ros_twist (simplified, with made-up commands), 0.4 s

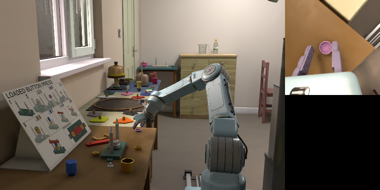R 407 -565 34, 47 -40 -78, -64 -77 1, 44. Camera 216 930 491, 12 -97 -19, -99 -12 -1

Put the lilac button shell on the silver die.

twist: {linear: {x: 0.003, y: 0.004, z: -0.022}, angular: {x: 0.00, y: 0.00, z: 0.00}}
gripper: {position: 0.044}
